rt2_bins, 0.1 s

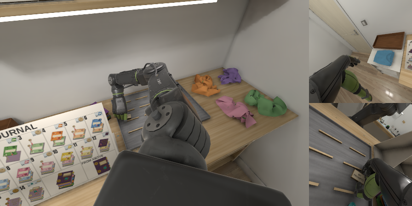R 333 -520 8, 0 -1 -100, -45 89 0, 18, tips 16 24 107, 17 70 107, 6 43 74, -10 40 66, -22 39 59. L 498 221 524, 0 0 -100, -100 0 0, 96, tips 15 12 123, 21 -106 124, 4 -106 125, -13 -107 122, -28 -104 102. Base. Head -75 45. Camera 44 -80 623, 18 -69 -70, -97 -26 0

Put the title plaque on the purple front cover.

0 128 128 128 128 128 128 211 129 130 128 129 126 129 128 128 128 128 128 128 128 128 128 128 128 128 128 128 128 0 128 128 128 128 128 128 128 128 128 128 128 128 128 128 128 128 128 128 128 128
